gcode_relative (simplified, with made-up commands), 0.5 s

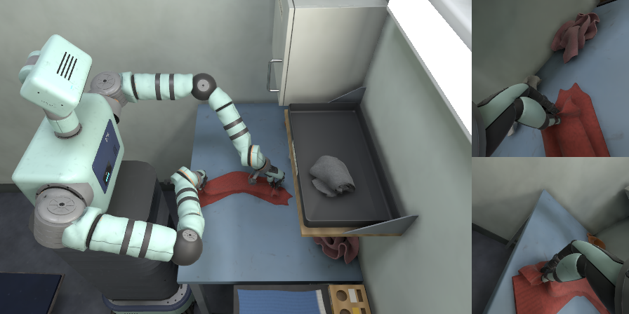R 321 111 39, 0 0 -100, 39 92 0, 0, tips 9 32 106, 18 39 104, 3 45 106. L 616 110 39, 0 1 -100, -100 -3 0, 0, tips 12 -31 105, 17 -43 105, 3 -43 106. Base. Camera 488 -590 1072, -2 63 -77, 100 0 -2

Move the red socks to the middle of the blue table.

T1 G91 G1 X0.8 Y-21.6 Z-14.8
T2 G91 G1 X0.6 Y-21.1 Z-15.4 A0.0 B0.0 C0.0 S0.5
